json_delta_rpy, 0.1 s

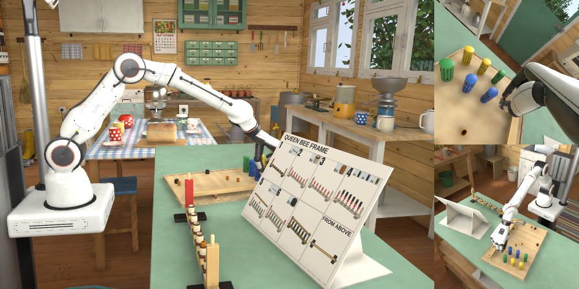R 798 73 49, 1 0 -100, 98 18 1, 0, tips 22 50 176, 23 79 178, 9 62 95, -14 58 85, -30 58 76. Base. Camera 386 -1229 486, 15 96 -23, 99 -15 1

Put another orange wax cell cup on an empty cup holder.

{"arm": {"position": {"x": -13.0, "y": -13.4, "z": 8.5}}}
